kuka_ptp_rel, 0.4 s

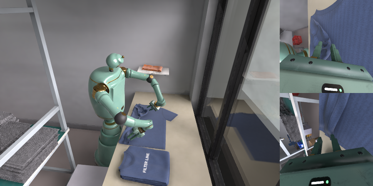R joints 78 36 -111 85 145 -123 151, 329 -272 857, -69 -25 -68, 56 42 -72, 29. L joints 85 21 -120 71 153 -120 -13, 372 222 862, -68 28 -68, 69 -7 -72, 29. Torso joints 364. Base. Camera 726 -1291 1877, -26 84 -47, 96 30 1

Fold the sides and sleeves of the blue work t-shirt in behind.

R: PTP_REL {A1 3.19, A2 -2.01, A3 -0.85, A4 -2.40, A5 4.43, A6 -2.61, A7 0.44}
R: GRIP(33.3)
L: PTP_REL {A1 2.02, A2 -2.45, A3 -0.19, A4 -3.82, A5 4.47, A6 -3.81, A7 0.31}
L: GRIP(32.1)
